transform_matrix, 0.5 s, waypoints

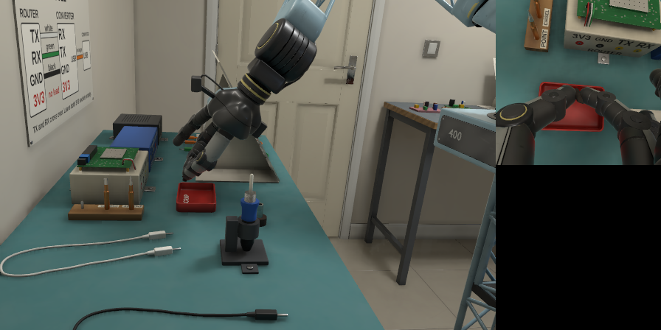R 668 -139 925, 56 -14 -82, -6 -99 13, 2, tips 0 -15 175, 30 94 176, 0 11 177, -30 95 176. Camera 717 628 1186, -19 -93 -31, -98 18 6
matrix: 0.826 -0.055 0.561 0.668 0.031 -0.989 -0.142 -0.139 0.563 0.135 -0.815 0.925; gripper: 0.002; thumb: 0.000 -0.015 0.175; index: 0.030 0.094 0.176; middle: 0.000 0.011 0.177; ring: -0.030 0.095 0.176

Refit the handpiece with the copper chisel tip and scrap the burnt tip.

matrix: 0.825 -0.055 0.562 0.665 0.030 -0.989 -0.142 -0.139 0.564 0.134 -0.815 0.886; gripper: 0.000; thumb: 0.000 0.001 0.168; middle: 0.000 -0.013 0.165
